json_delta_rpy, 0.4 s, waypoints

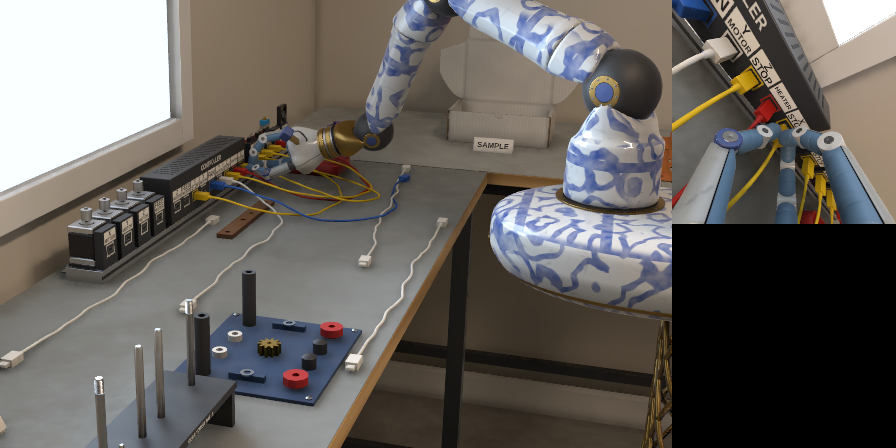R 723 -244 53, 95 1 -33, 16 -88 45, 4, tips 0 -12 145, 1 1 139, -10 12 145. Base. Camera 69 1492 527, 26 -92 -31, -96 -27 2

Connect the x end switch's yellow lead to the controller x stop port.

{"arm": {"position": {"x": 6.4, "y": 0.8, "z": 1.8}, "rotation": {"roll": 4.5, "pitch": -0.1, "yaw": 0.3}, "grip": 0.00, "thumb": {"thumb_x": 0.0, "thumb_y": 11.6, "thumb_z": -6.6}, "index": {"index_x": -4.7, "index_y": -2.7, "index_z": -2.8}, "middle": {"middle_x": 14.2, "middle_y": -14.5, "middle_z": -9.5}}, "base": {"forward": 0.2, "left": 0.0, "turn_left": 0.0}}
